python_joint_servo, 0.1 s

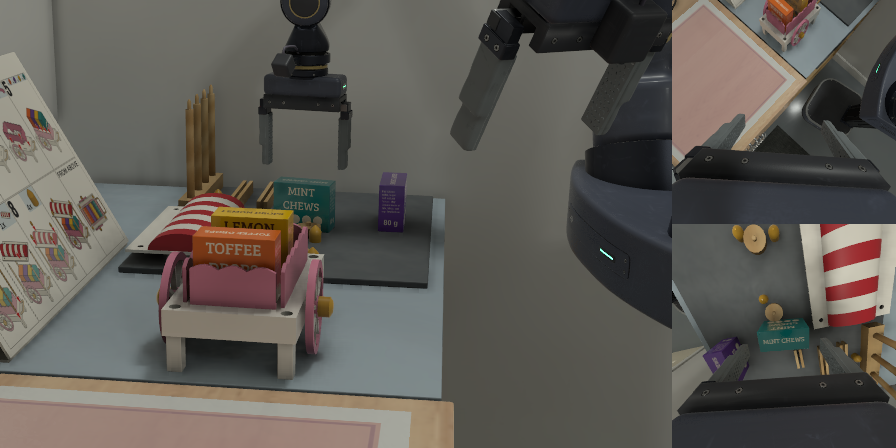R joints 21 37 -1 90 -24 48 -78, 482 -386 113, 0 0 -100, 95 -31 0, 102. L joints 37 2 -3 97 12 74 -107, 356 403 315, 22 -41 -89, -88 -47 0, 110. Torso joints 564. Base. Camera 546 1111 444, -7 -96 -28, -100 7 2
right.servo_j([0.366, 0.641, -0.016, 1.570, -0.424, 0.845, -1.367])
right.gripper.move(0.102)
left.servo_j([0.648, 0.041, -0.057, 1.695, 0.217, 1.294, -1.872])
left.gripper.move(0.110)
torso.move(0.564)
base.move(0.000, 0.000, 0.000)

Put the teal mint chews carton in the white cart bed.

right.servo_j([0.371, 0.663, -0.019, 1.572, -0.429, 0.821, -1.363])
left.servo_j([0.648, 0.041, -0.056, 1.695, 0.217, 1.294, -1.871])
